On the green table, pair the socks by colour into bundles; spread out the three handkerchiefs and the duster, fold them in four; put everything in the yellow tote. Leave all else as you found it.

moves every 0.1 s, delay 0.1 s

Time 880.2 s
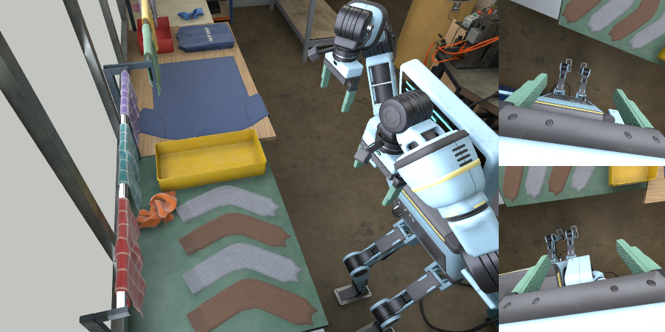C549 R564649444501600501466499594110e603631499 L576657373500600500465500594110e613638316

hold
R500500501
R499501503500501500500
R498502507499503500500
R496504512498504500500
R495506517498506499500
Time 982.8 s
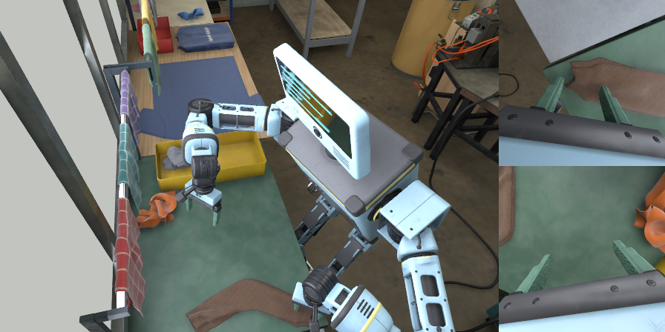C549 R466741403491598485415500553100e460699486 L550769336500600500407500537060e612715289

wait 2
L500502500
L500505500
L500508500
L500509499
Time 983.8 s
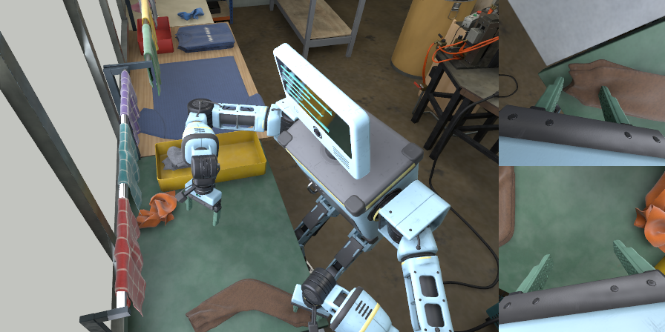C549 R466741403491598485415500553100e460699486 L550773336500600500407500537060e612717290

hold
L500502500
hold
L500503500
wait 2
L499503500500500499491
L497503501
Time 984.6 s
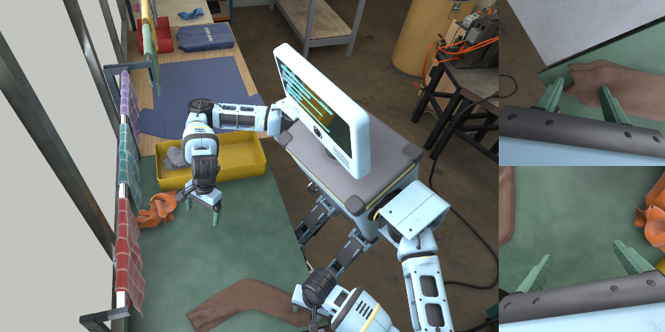C549 R466741403491598485415500553100e460700486 L550773336499600500407499537059e612717290

L496503502499500499490
L496502502
L496503502500500499490
L495503502
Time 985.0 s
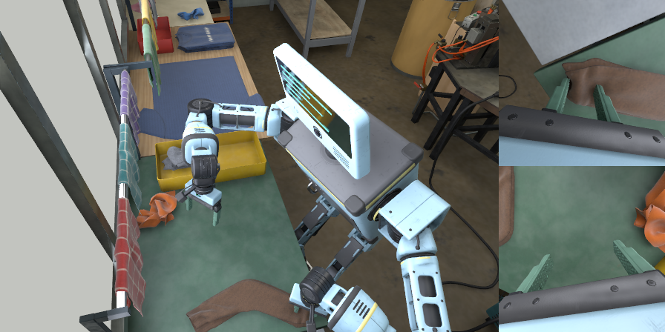C549 R466741403491598485415500553100e460700486 L548773337499600500407499537041e610717290

L496503502500500499490
L496503502500500499490
L496503502500499499490
L495503502
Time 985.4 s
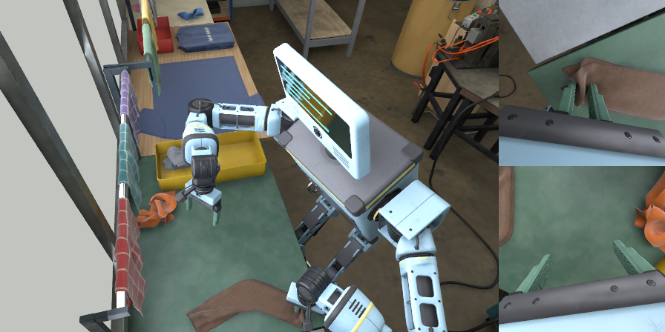C549 R466741403491598485415500553100e460699486 L546773337500600500407500537021e608718290

L496503502500500500494
L495503502500500500494
L496503501
hold
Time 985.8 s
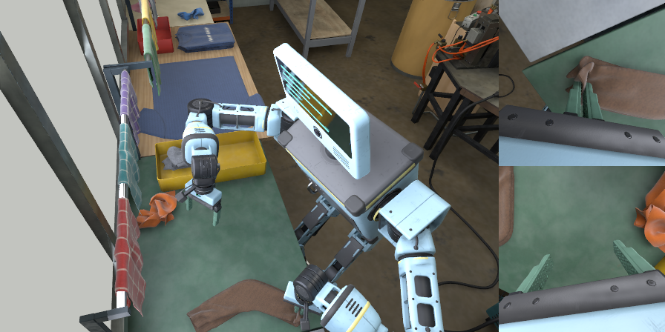C549 R466741403491598485415500553100e460699486 L544773338499600500407499537005e606719290

hold
L500502501500500500490
hold
hold
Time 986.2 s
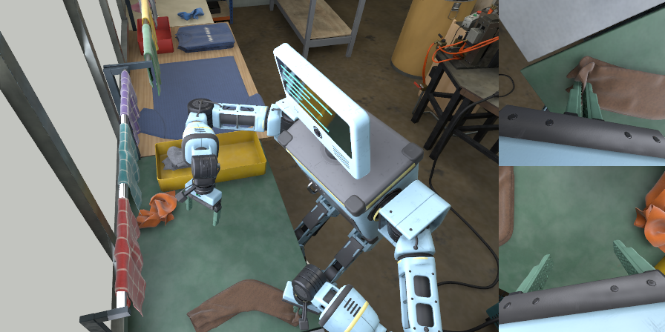C549 R466741403491598485415500553100e460699486 L544773338499600500407499536005e605719290

hold
hold
L499495501
L497489501500499499500
L495482502500498499500
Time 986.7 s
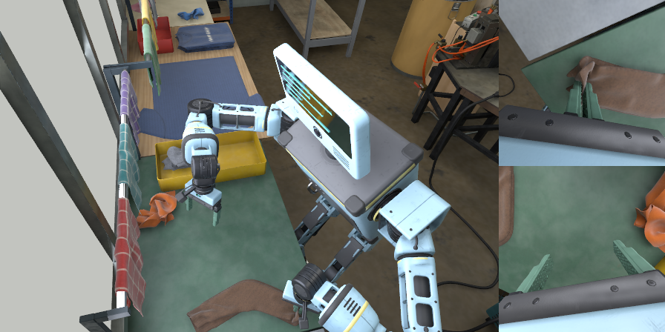C549 R466741403491598485415500553100e460700486 L543771339500600500407500536005e605718290

L493476503500498500500
L489473504500497500500
L486472504500496499500
L482473505500494499500
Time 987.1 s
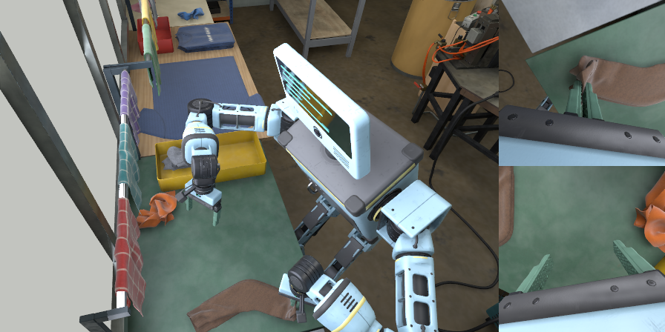C549 R466741403491598485415500553100e460699486 L539761340500600500405500533005e599715290

L479474507500492500500
L475476508500491501500e474485505
L473479507500491500500e473477506
L471482506500491500500e473480508
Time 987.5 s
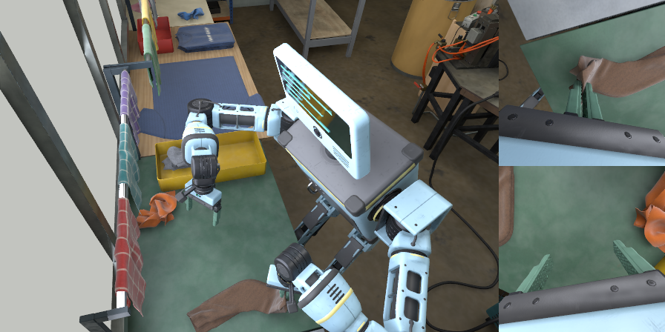C549 R466741403491598485415500553100e460699486 L530750343501600500402501522005e588710292

L470486505500490501500e474488510
L469490504500488501500
L469492502500487500500
L469494501500487500500
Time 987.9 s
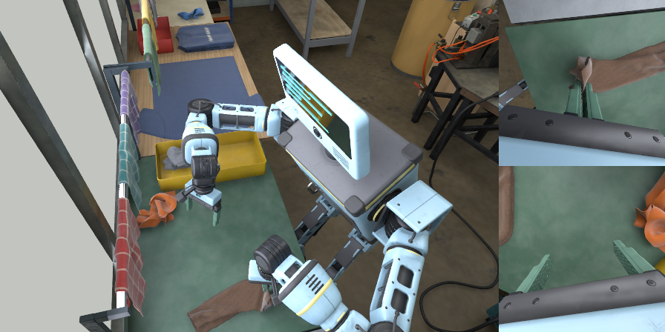C549 R466741403491598485415500553100e460700486 L517744344501600500400501505005e577704296

L472496500500488501500
L478498500500491501500
L484499500500493501500
L491500499
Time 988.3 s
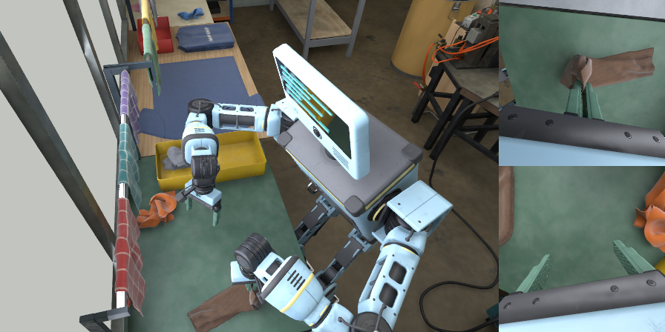C549 R466741403491598485415500553100e460700486 L506743344501600500400501491005e568702300

hold
hold
hold
hold
L496503500500498499500
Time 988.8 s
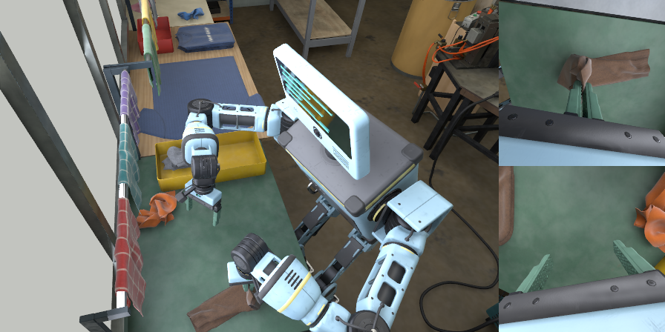C549 R466741403491598485415500553100e460700486 L504743344500600500401500488005e567702301

L491506499500496498500
L485509497501493497500
L481511496501491497500
L478514495501490497500
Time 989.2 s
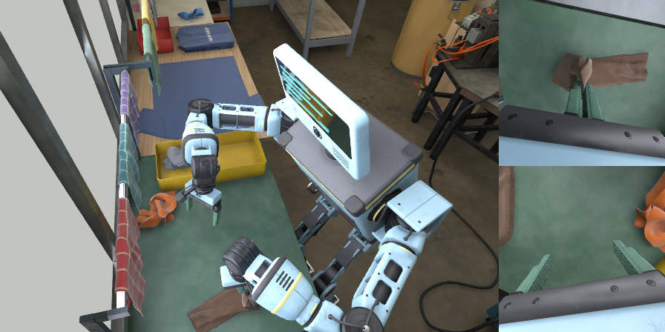C549 R466741403491598485415500553100e460700486 L499745343504600501402504480005e564703303

L476515495501490497500
L476516494501489497500
L477517493500489497500
L477517491501490496500
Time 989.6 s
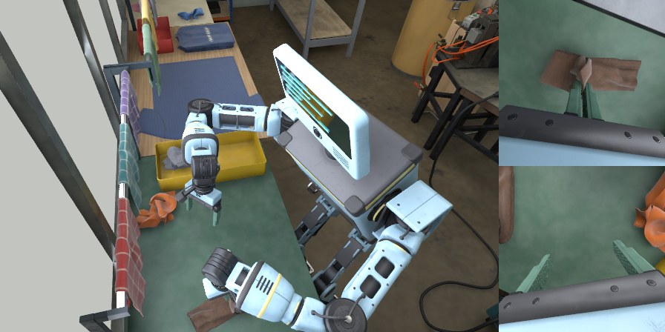C549 R466741403491598485415500553100e460700486 L489752340509600504407509465005e557705309

L477517491502491496500
L478518490502491496500
L479518490502491496500
L482518491502492496500
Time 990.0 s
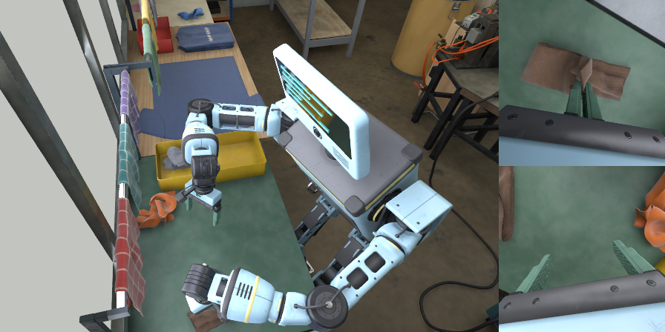C549 R466741403491598485415500553100e460700486 L480760336515599508413517453005e549708318

L486517492501494497500
L491515494
L495511497
L498506499500500500500
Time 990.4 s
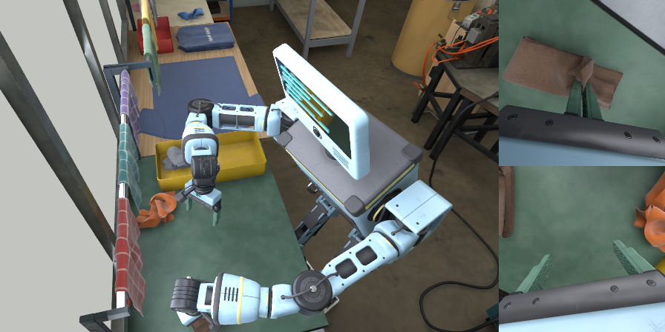C549 R466741403491598485415500553100e460700486 L475767333518598511417521448005e542709327

hold
hold
L498500499500500501510
L497500498499500502525
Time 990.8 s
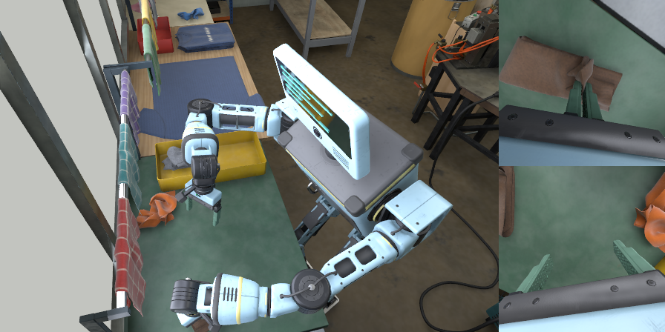C549 R466741403491598485415500553100e460700486 L474768333518598511417521448005e542710329

L495500497498500503500
L492498496497500504534
L489493495496499506500
L488487494495500508519
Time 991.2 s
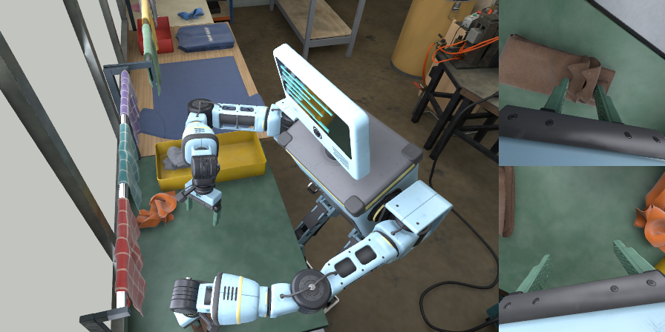C549 R466741403491598485415500553100e460700486 L472767331514599508416516448044e542709328

L494479497496502507500
L503473502497503506503
L512472507498504505500
L518474511498505503500
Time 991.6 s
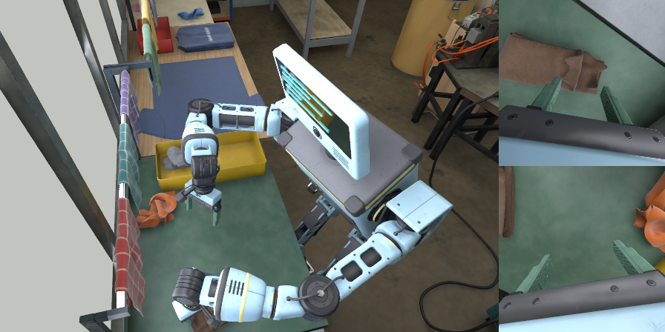C549 R466741403491598485415500553100e460700486 L470758331502600501414503449066e545705323

L521483513499506501500
L522492515500506500500
L524498516500506500500
L526499517500506500500
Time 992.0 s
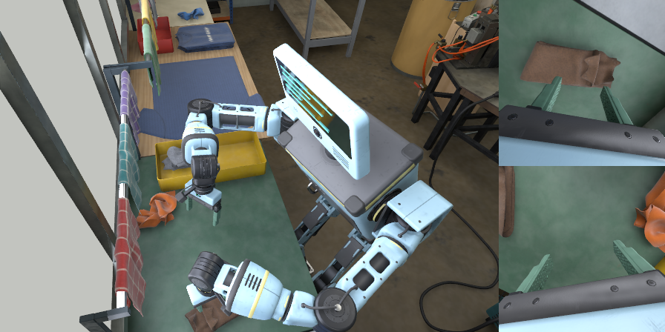C549 R466741403491598485415500553100e460700486 L479751337500600500410500457066e552703314

L527499517500506499500
L525499517501506499500
L520500514501504499500
L515500510500503500500
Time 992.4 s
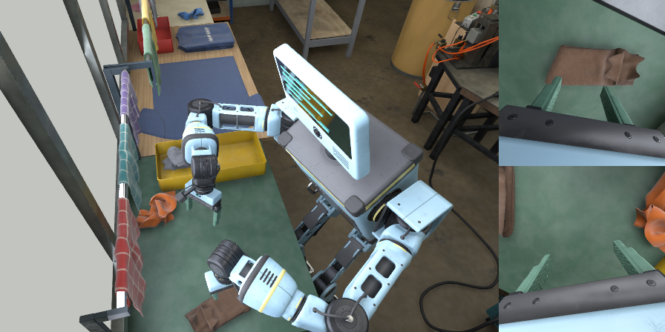C549 R466741403491598485415500553100e460700486 L490751345500600500406500465066e558704309

L508500505500502500500
L503500502
hold
hold
L504503501500500500497
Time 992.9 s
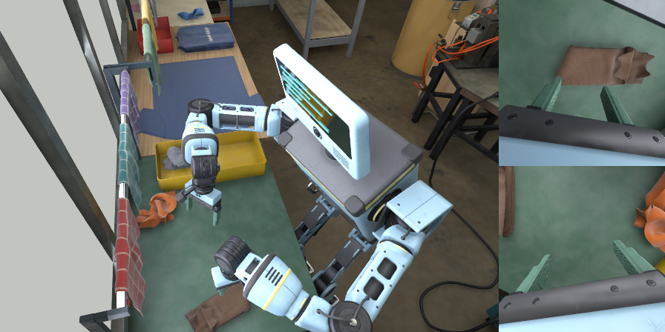C549 R466741403491598485415500553100e460700486 L493751347500600500406500467066e560705307

L509507503500499500494
L514512504
L517515504500499499495
L516520504
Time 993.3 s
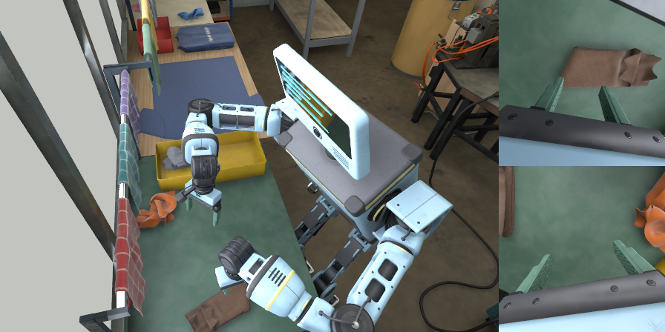C549 R466741403491598485415500553100e460700486 L497754348500600500406500466060e561707306

L513523504
L510524503
L506522502
L503519502
